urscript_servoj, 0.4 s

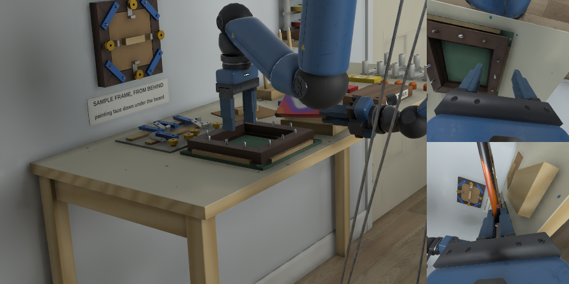R joints -27 -33 91 -143 -36 30, 374 -158 61, 99 10 -3, 2 -48 -87, 14. L joints -18 3 110 0 -113 22, 424 105 96, 0 0 -100, -8 100 0, 66. Torso joints 726. Base. Camera -622 1230 500, 68 -68 -28, -72 -70 -6
servoj([-0.4636, -0.5845, 1.5953, -2.4961, -0.6337, 0.5296]) # right
rq_move(217) # right
servoj([-0.3142, 0.0458, 1.9253, -0.0035, -1.9672, 0.3915]) # left
rq_move(77) # left
set_torso([0.726])
set_base([0.000, 0.000, 0.0000])

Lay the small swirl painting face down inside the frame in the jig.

servoj([-0.4644, -0.5665, 1.5488, -2.5629, -0.7061, -0.0408]) # right
rq_move(222) # right
